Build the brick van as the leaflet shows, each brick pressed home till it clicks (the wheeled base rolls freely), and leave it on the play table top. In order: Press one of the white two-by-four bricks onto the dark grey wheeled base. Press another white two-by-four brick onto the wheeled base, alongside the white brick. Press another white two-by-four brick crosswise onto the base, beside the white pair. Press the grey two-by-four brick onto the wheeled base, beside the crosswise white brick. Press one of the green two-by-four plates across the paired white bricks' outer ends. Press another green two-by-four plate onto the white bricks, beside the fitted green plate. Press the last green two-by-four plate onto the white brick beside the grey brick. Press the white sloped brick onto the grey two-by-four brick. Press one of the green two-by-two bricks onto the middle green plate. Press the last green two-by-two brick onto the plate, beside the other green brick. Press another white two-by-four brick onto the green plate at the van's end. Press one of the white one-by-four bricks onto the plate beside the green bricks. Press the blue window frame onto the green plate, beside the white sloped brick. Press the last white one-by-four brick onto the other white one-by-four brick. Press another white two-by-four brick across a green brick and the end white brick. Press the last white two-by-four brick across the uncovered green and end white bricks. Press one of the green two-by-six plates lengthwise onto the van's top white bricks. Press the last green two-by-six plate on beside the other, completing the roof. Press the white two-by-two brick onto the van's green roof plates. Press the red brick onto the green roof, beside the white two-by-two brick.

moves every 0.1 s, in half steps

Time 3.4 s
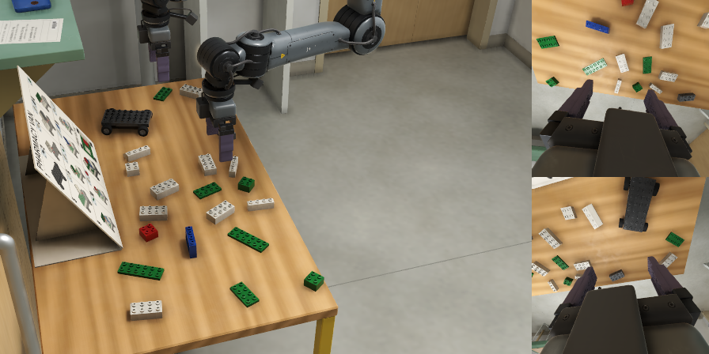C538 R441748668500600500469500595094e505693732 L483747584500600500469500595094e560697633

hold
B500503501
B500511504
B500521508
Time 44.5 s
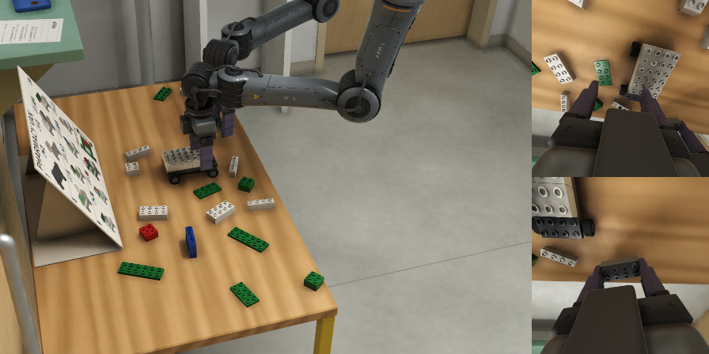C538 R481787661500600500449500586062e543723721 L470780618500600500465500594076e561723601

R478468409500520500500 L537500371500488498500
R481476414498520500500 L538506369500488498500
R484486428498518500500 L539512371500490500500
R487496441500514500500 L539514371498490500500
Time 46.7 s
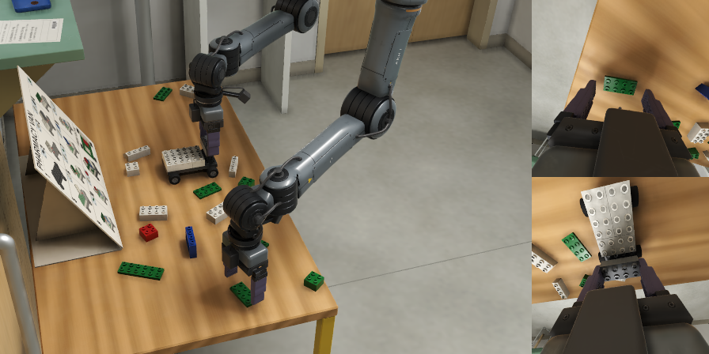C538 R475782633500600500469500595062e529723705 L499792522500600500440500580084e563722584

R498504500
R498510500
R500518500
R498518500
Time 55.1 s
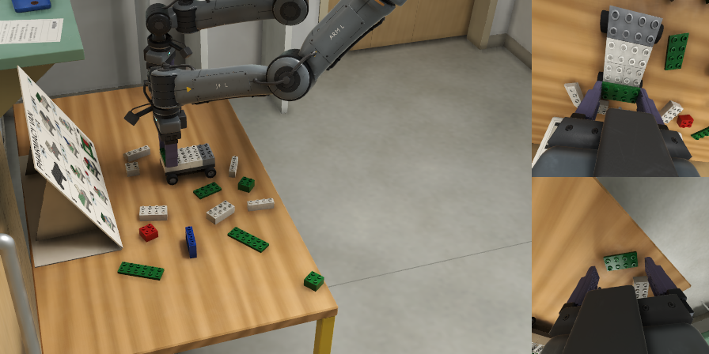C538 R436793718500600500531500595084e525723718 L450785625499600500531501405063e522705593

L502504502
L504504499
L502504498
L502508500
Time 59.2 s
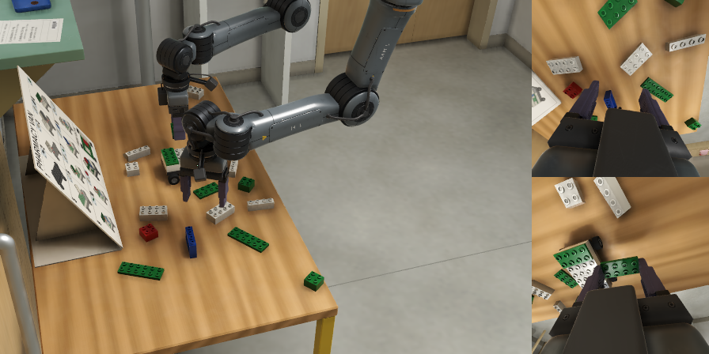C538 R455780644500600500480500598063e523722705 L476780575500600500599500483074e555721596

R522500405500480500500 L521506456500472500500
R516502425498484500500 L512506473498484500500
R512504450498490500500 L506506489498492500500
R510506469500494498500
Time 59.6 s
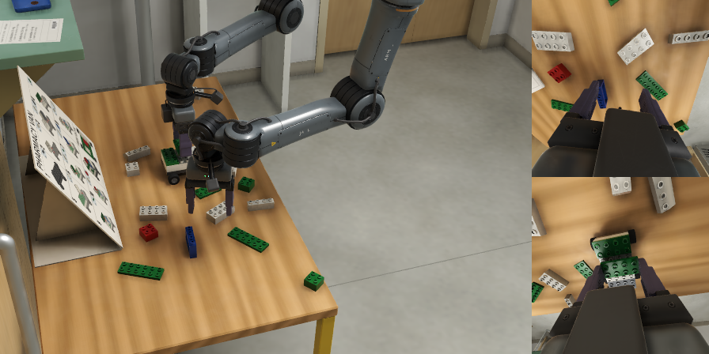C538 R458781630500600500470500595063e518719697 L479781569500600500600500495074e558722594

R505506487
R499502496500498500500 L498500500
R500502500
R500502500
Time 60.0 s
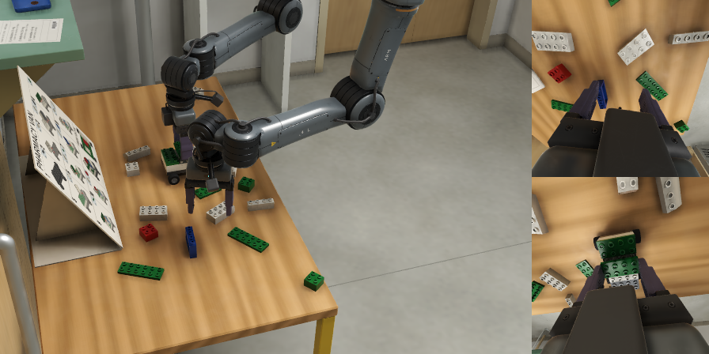C538 R459782628500600500468500595063e517719696 L479781570500600500600500495074e558722594

hold
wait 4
R500502500
R500504502
R500506502500502500500
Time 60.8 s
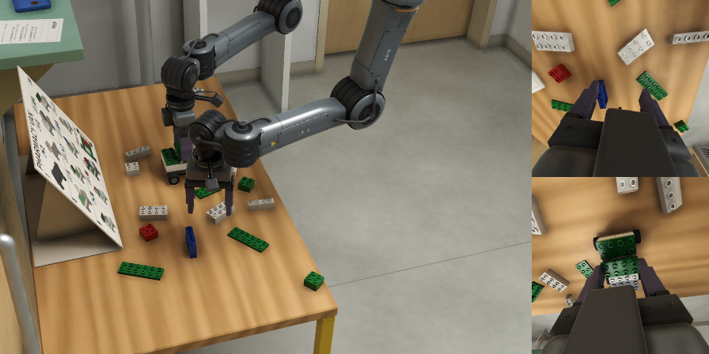C538 R459782628500600500468500595063e517719696 L478781570500600500600500495074e558722594

R502510500
R500510500
R496506499
R496504499
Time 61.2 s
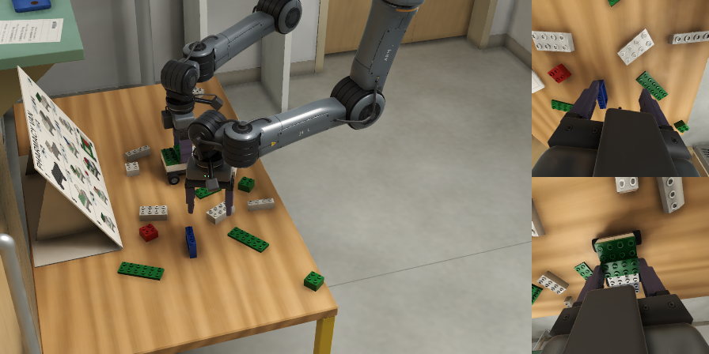C538 R458784628500600500469500595063e517719696 L479781570500600500600500495074e558722594

R496504499
R496506499
R498506498
R501512504
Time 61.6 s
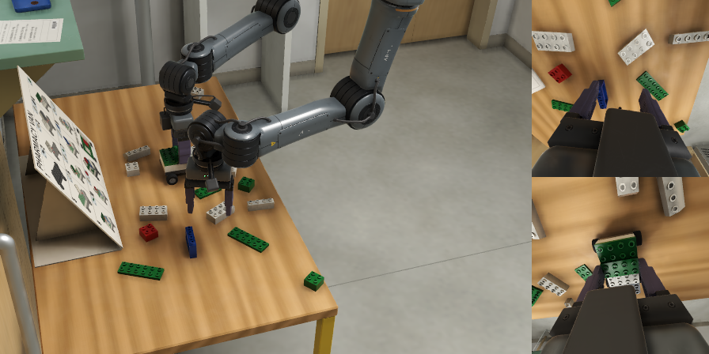C538 R457785628500600500469500595063e516718695 L478781570500600500600500495074e558722594

R508520507
R513532513
R518540518
R516538517
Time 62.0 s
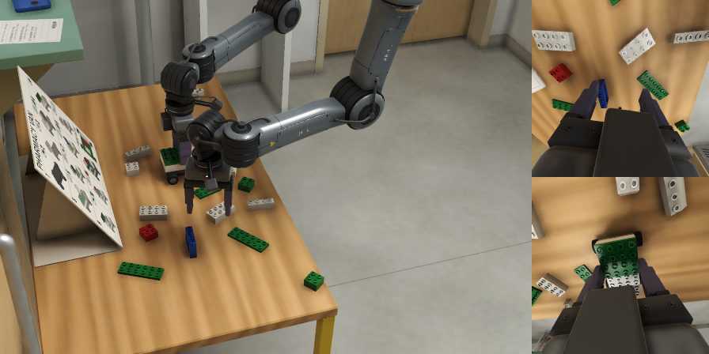C538 R458785628499600499469501595063e517719696 L478781569500600500600500495074e558722594

R514538517
hold
hold
hold
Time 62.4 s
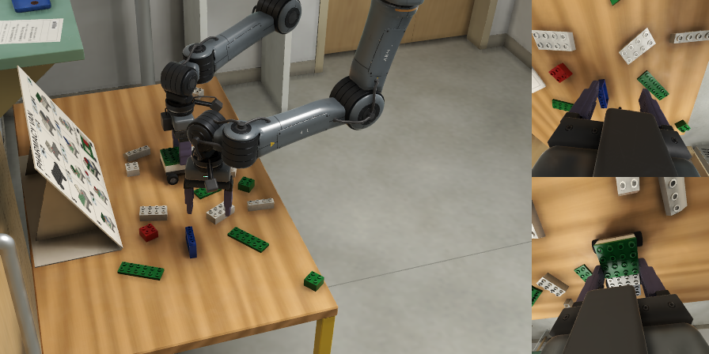C538 R458786628499600499469501595063e517719696 L478781569500600500600500495074e558722594

R510520510
R507506505504500499511
R505502503
R500502502
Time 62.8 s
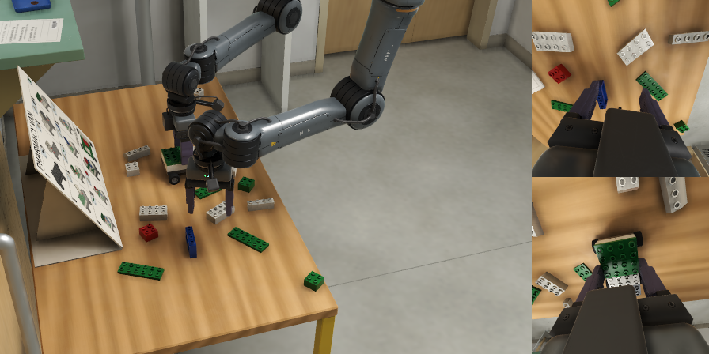C538 R459786628500600500469500595071e517719696 L479781570500600500600500495074e558722594

hold
R500498500 L500500500502498500500
R500492500 L501504506502496500500
R500486500 L499508515500494500510
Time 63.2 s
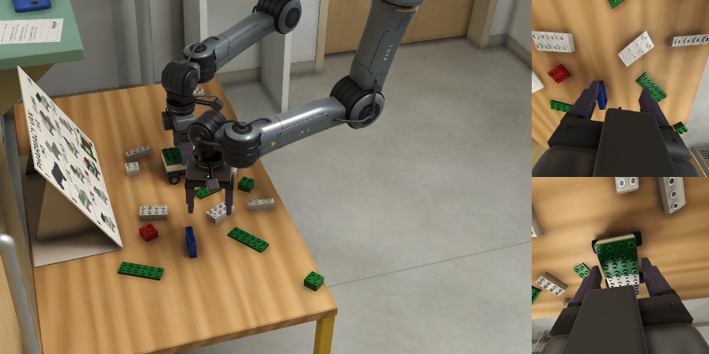C538 R458784628500600501469499595074e517719696 L478781571500600500600500497074e557722595

R498480502500494500500 L497512533498482500500
R493476504500488500511 L494516557500470500500
R482480510500470500500 L493520579500460500500
R469484515500450500500 L490520594500454500500
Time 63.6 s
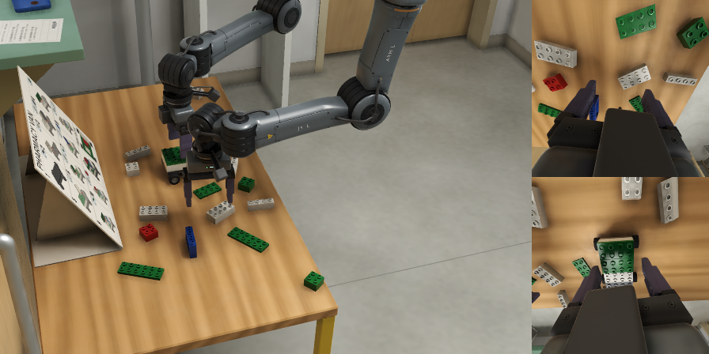C538 R456780629500600500453500588074e516719696 L477785585500600500598500522084e561722595

R456488522500432500500 L491522596500452500500
R448492526500418500500 L490522592500452500500
R447500528500412500500 L491522578500460500500
R447504528500412500500 L493520561500468502500
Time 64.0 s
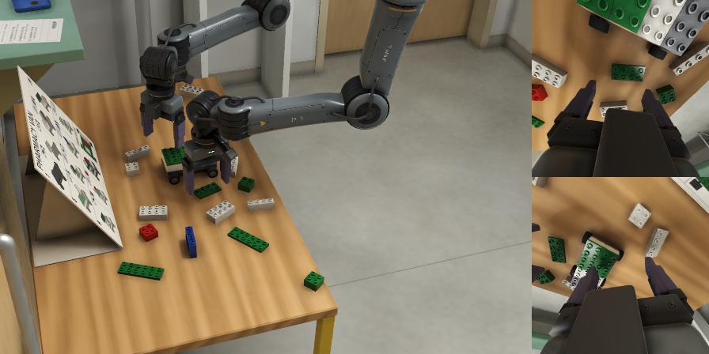C538 R444779635499600500410499543085e509716695 L475790604500600499585500553084e562723596

R446510526500412500500 L497516540500478502500
R448514524500412500500e426468508 L499514523502488500500
R448520526500414500500 L498508509
R450524525500420500500 L497504505
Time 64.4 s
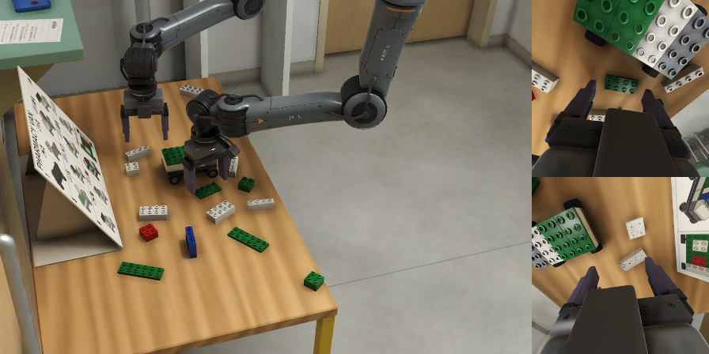C538 R433783641499600500402499478085e494710698 L474792608500600500580500560084e561723596

R460528521500432500500 L500502502500500500500
R469528515500446500500
R480524511500464500500
R487520507500480500500
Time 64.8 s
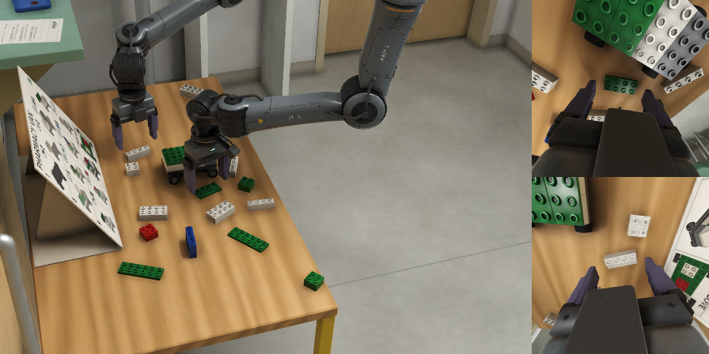C538 R427788644500600500417500445085e483702699 L474792608500600500580500560084e561723596

R493516504500490500500
R498508500
hold
R500502500
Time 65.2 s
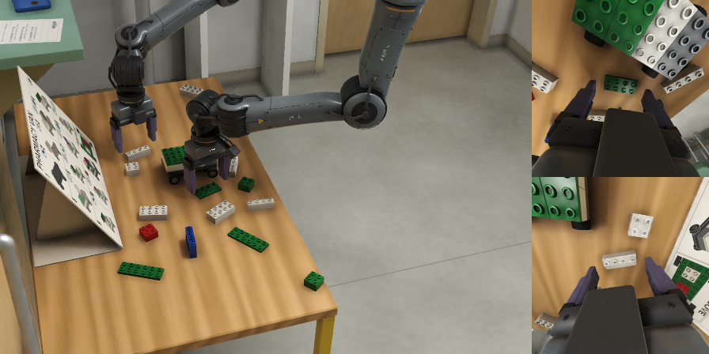C538 R426790644500600500418500442085e482701698 L474792608500600500580500560084e561723596

hold
hold
hold
L500508500
L500518500
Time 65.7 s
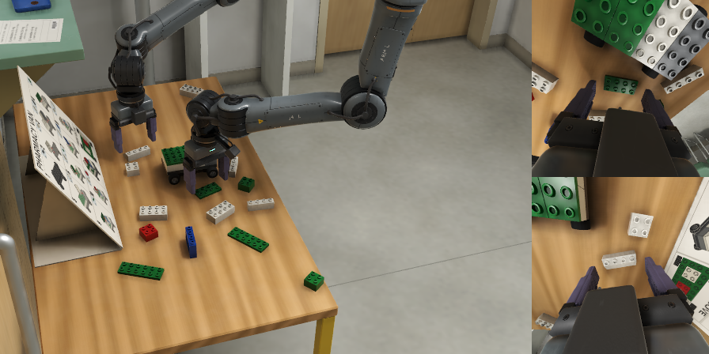C538 R426790644500600500418500442085e482701698 L474793608500600500580500560084e561723596

L500522500
L500522498
L500516500
L500510500500502500466
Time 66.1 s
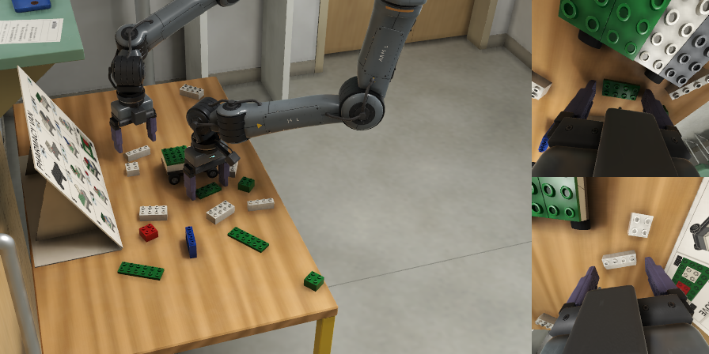C538 R426790644500600500418500442085e482701698 L475798608500600500580500560084e560722594

hold
hold
hold
hold
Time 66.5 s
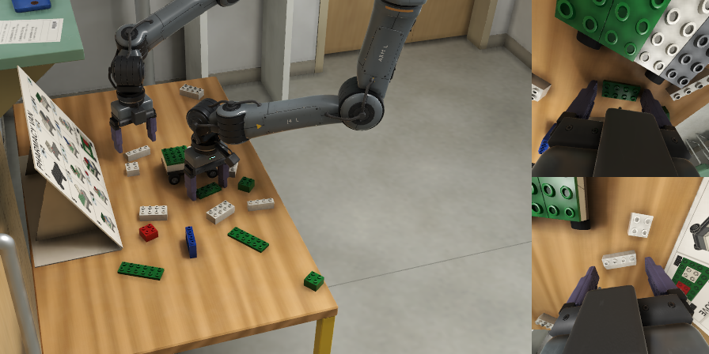C538 R426790644500600500418500442085e482701698 L474798608500600500581500559073e560722594

hold
hold
hold
L500498500
L500486500
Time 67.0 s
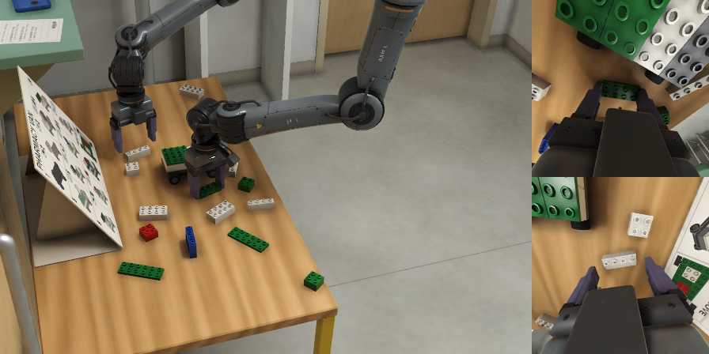C538 R426790644500600500418500442085e482701698 L475798608500600500581500559063e560722594

L500472500500498500500
L499458504500496500500
L497448507500490500500
L495444515500474500500
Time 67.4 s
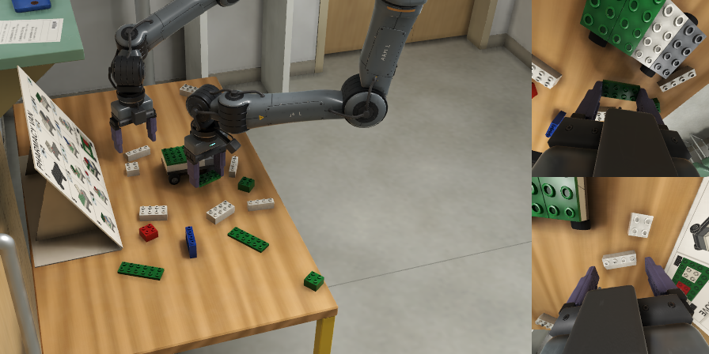C538 R426790644500600500418500442085e482701698 L474788609500600500576500564063e562723598

L492446526500458500500
L487456536500444500500
L485470542500434500500
L483482545500428498500
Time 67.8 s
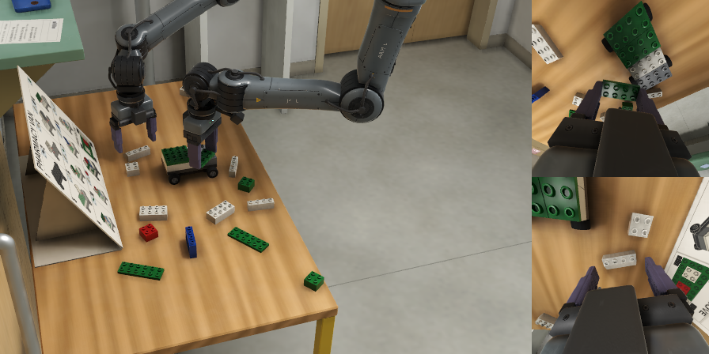C538 R426790644500600500418500442085e482701698 L471779617500600500540500592063e561723602

L483490545500428500500
L483498545500432500500
L485504542500434500500
L487508536500444500500
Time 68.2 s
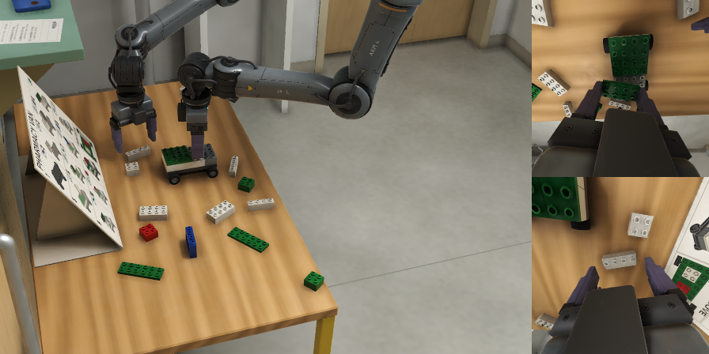C538 R426790644500600500418500442085e482701698 L468779626500600500494500600063e556722604

L492510526500456500500
L494512518500470500500
L496512511500482500500
hold
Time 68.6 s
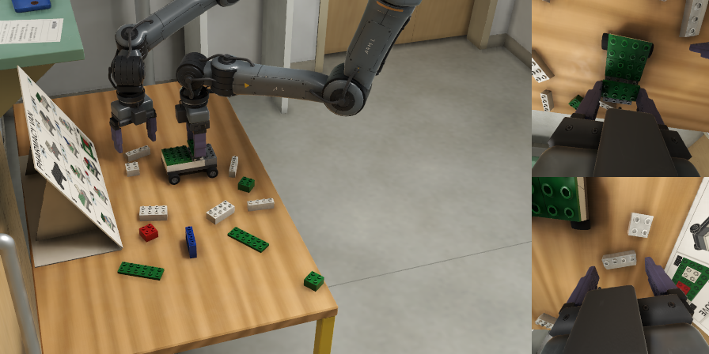C538 R426790644500600500418500442085e482701698 L467781631501600500469500595063e553721605

L498504502500498502500
hold
hold
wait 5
L500502498
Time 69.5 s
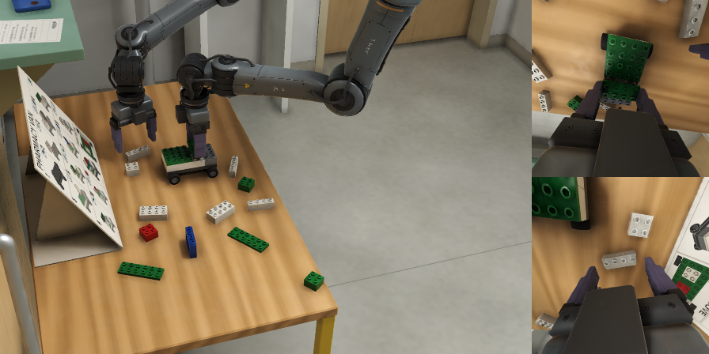C538 R426790644500600500418500442085e482701698 L466782631500600500469500595063e553721606

L500504498
L502506500
L502508502
L500508500
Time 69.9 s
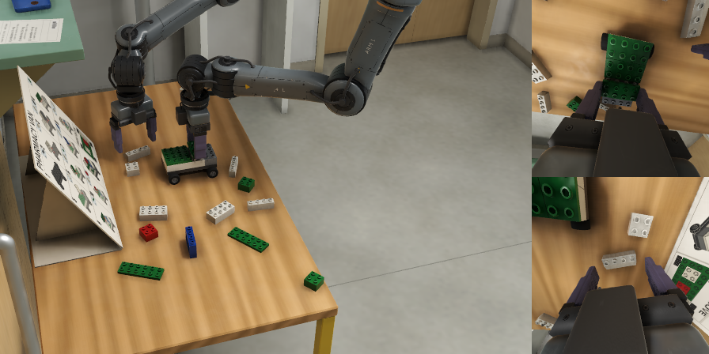C538 R426790644500600500418500442085e482701698 L467783631500600500469500595063e553721606

L496506499
L494504499500502500500
L496504499
L498506498
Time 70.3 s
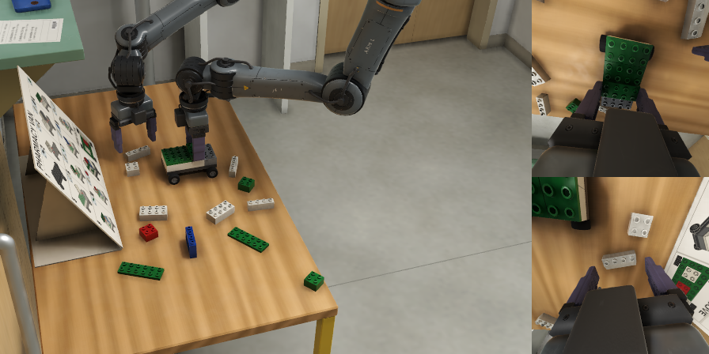C538 R426790644500600500418500442085e482701698 L466784630500600500470500595063e553721606

L498506498
L502512498
L509520496
L518532496
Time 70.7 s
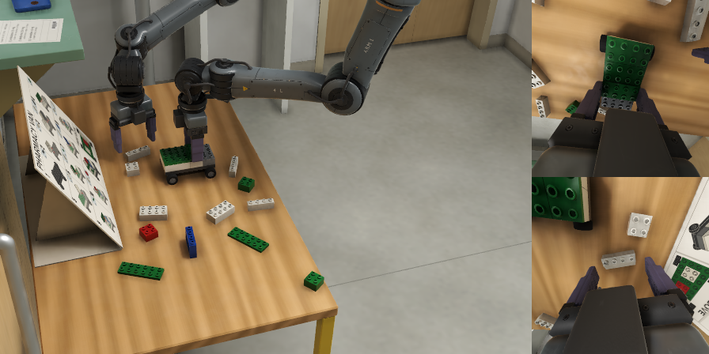C538 R426790644500600500418500442085e482701698 L465785630499600500470499595063e553720606

L523540495
L521538493
hold
hold
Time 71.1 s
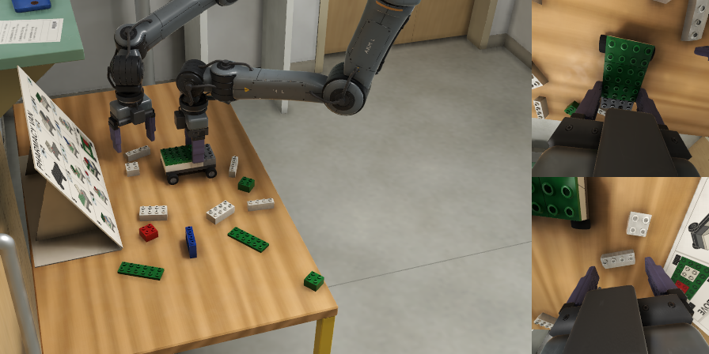C538 R425790644500600500418500442085e482701698 L465785630498600501470499595063e554721606

hold
hold
hold
R506510501 L514520497
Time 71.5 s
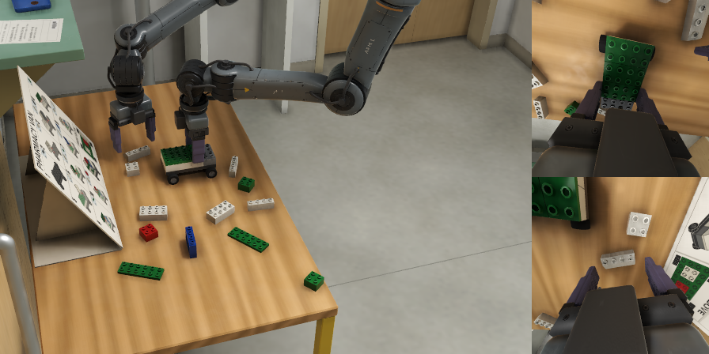C538 R425790644500600500418500442085e482701698 L465786630498600501470499595063e554721606

R506520501 L508506500
R506528499 L504502501
R500528498
R498520498
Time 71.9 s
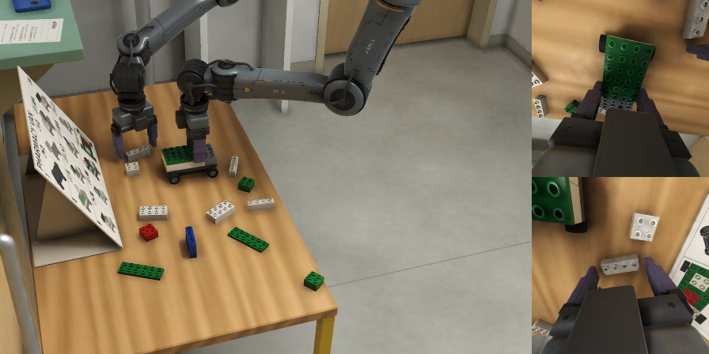C538 R426796644500600500418500442085e481700696 L466785630499600500470499595063e553721606

R500512500500500500465 L502502500500500498511
hold
hold
hold
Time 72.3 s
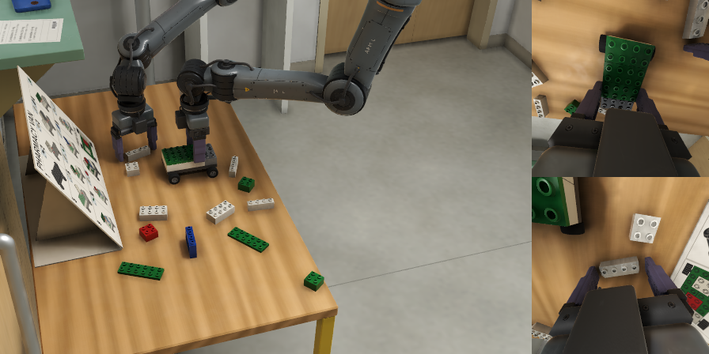C538 R426797644500600500418500442082e481699695 L466785630499600501470499595063e553721606

hold
hold
hold
hold
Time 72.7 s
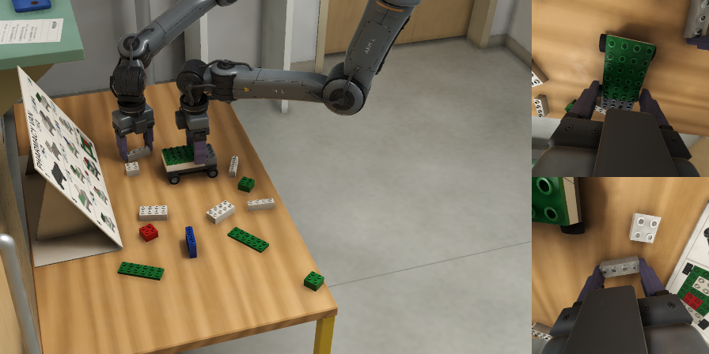C538 R426797644500600500418500442062e481699695 L466786630500600500470500595074e553721606

R500500500 L500498500
R502492500 L500492500
R502480500 L500486498
R504468499500504500500 L505480493
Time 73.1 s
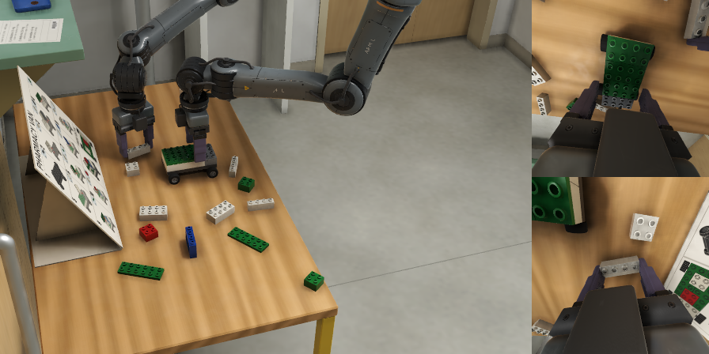C538 R426795644500600500418500442062e481700696 L466784630500600500470500595074e553721606

R511460495500512500500 L511476485500504500479
R529454492500530500500 L527480463500510500500
R546454488500550498500 L544486439500516500500
R564456484500570498500 L561492417500522498500
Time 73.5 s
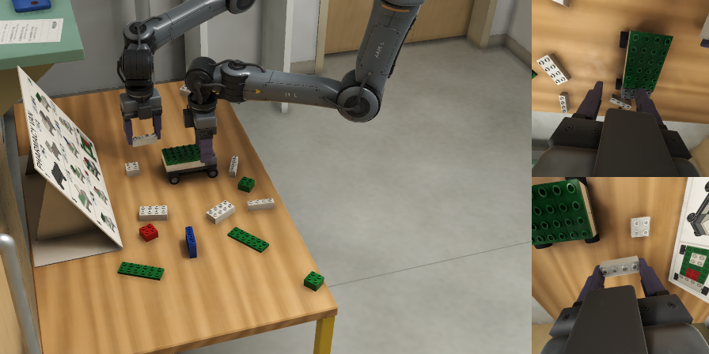C538 R433784642500600499405500469062e489707700 L473779620500600501479499598054e560723602

R576460481500582500500e604556481 L569496403500528498500
R580468482502588500500 L573500396498530500500
R584478481502590498500 L575504395498528500500
R582488480500592500500 L573508394500528500500
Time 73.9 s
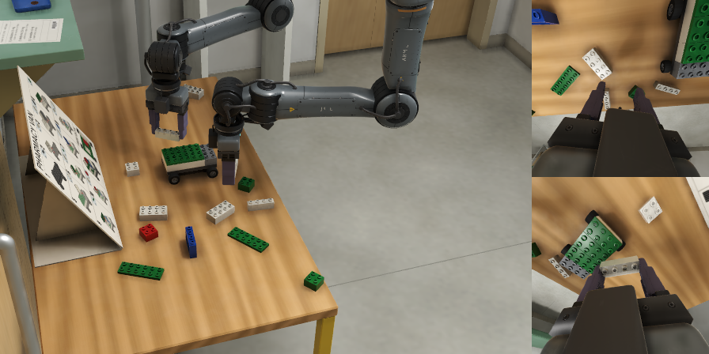C538 R451777638500600500406500535062e511717697 L490779597500600500501500600053e578724599

R580496480500590500500 L571510396500528500500
R576502483500586500500 L574512398500530500500
R572508482500580500500 L573514396500530500500
R562510484500568500500 L573516394498528498500
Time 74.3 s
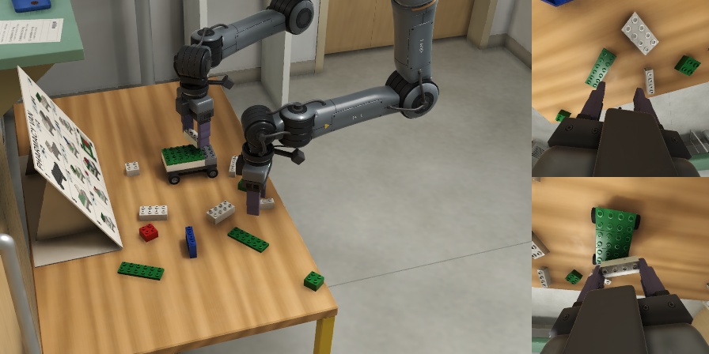C538 R468778635500600501446499584062e525722701 L507782574500600501524499597053e589722607

R548510487500554500500 L573516394498528498500
R531512491500536498500 L571516394498530500500
R517510494500522498500 L571518396500530500500
R510508498500510500500 L567516397500528500500
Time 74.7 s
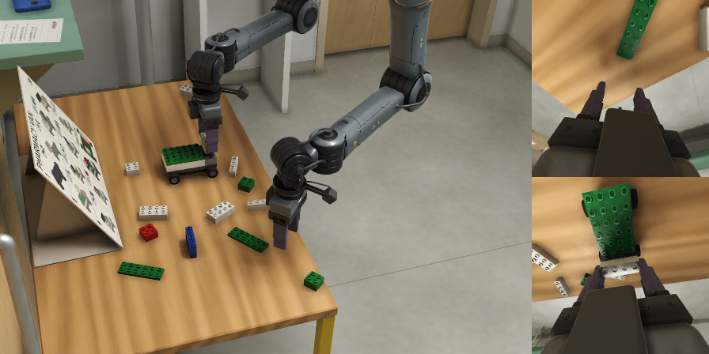C538 R474780633500600501469500595062e528722704 L523786550500600501545499589053e587722612

L566516401498526500500
L558514418498522500500
L545512435500518498500
L527510455500512498500
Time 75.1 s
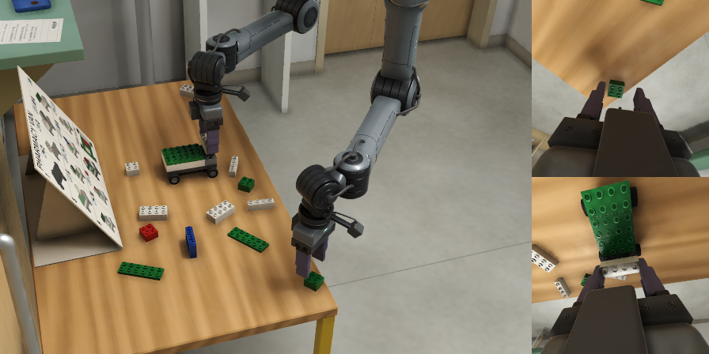C538 R474780633500600500469500595062e529723704 L535789534500600501558499581053e580723608

R498502498 L515508474498506500500
L508506490
L503504497
hold
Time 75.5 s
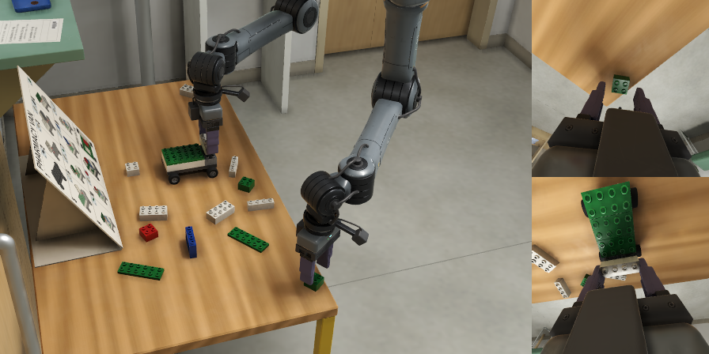C538 R474781633500600501469500595062e528722704 L536790531500600500560500580053e580723606

hold
L500500500
L500500500500502500500
hold
L500500500
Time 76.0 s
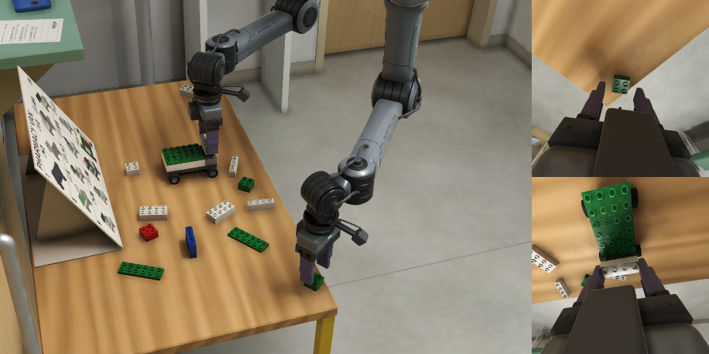C538 R474781633500600501469500595062e528722704 L536790531500600500560500580053e581723606

R500500500500502500500
hold
R500504500
R500508502
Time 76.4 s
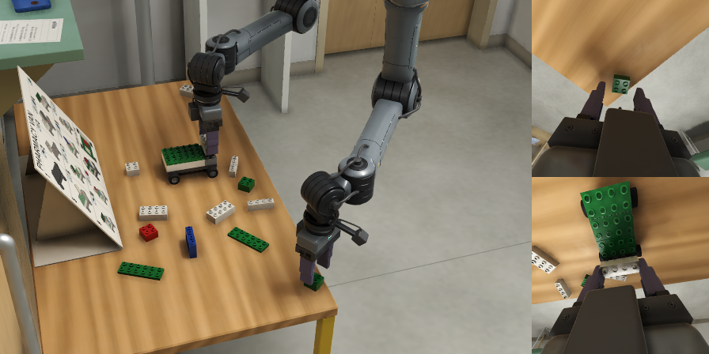C538 R474781633500600500470500595062e528722704 L536790531500600500560500580053e581723606

R500510502
R498508500
R496506499
R495504497
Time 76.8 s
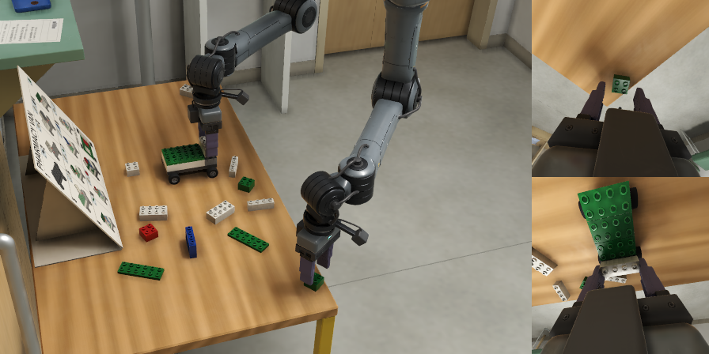C538 R474783633500600501470499595062e528722704 L536790531500600500560500580053e581723606

R496504499
R498504498
R498506500
R501512504
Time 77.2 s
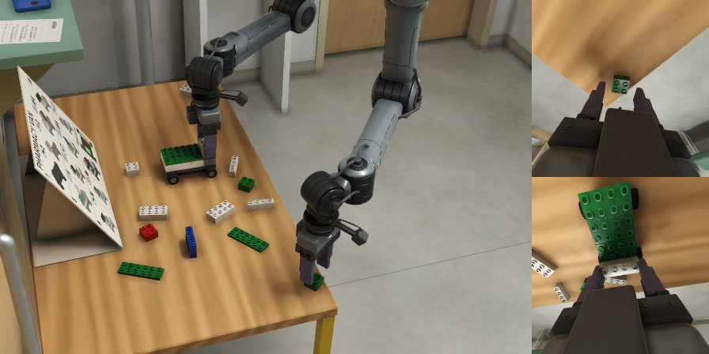C538 R473783633500600500470500595062e527722704 L536790531500600500560500580053e581723606

R504520507
R511530514
R515538519
R515538519
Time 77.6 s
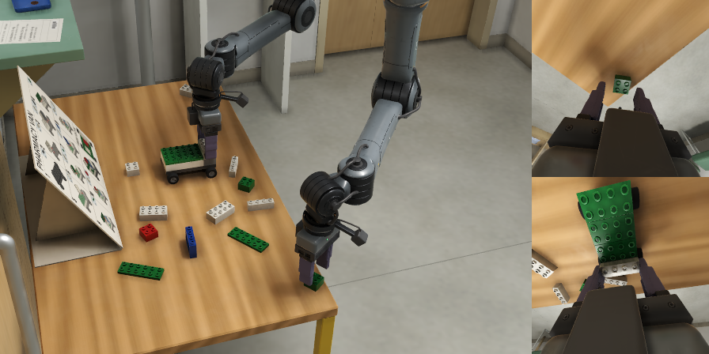C538 R473784633499600499470500595062e527722705 L536790531500600500560501580053e581723606

hold
hold
hold
hold
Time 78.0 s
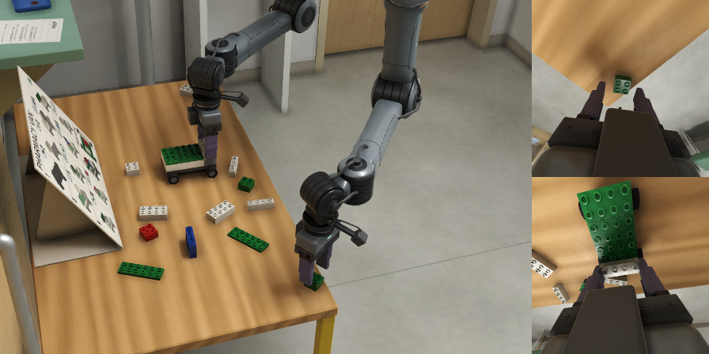C538 R473784633499600499470501595062e528723706 L536790531500600500560501580053e581723606

hold
R506520509 L505510503500498500500
R503504503 L505520505
R500502502 L505526503502498500500
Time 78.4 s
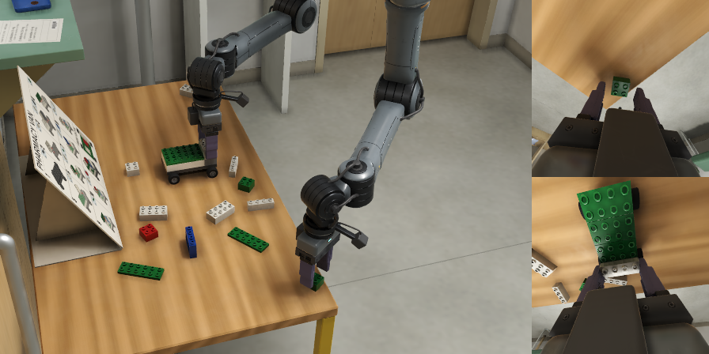C538 R474784633499600499470500595062e527723705 L536793532500600500560500580053e582723605

R498502500 L500526500500496500500
L498520498
R502502502502502500511 L502512502500500500465
L502506502
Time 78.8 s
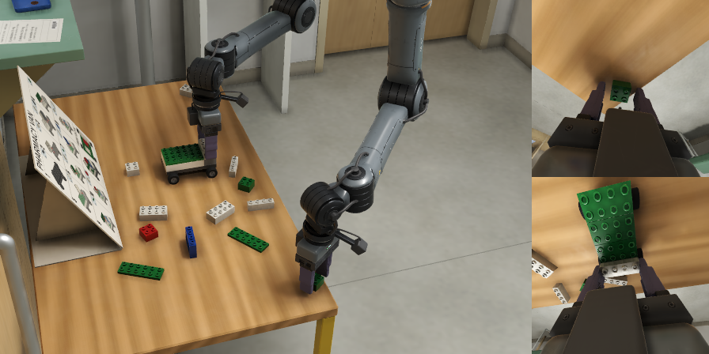C538 R473784633499600500470500595062e527722705 L536797531500600500559500581053e584723603

R500502502 L500502500
hold
hold
hold
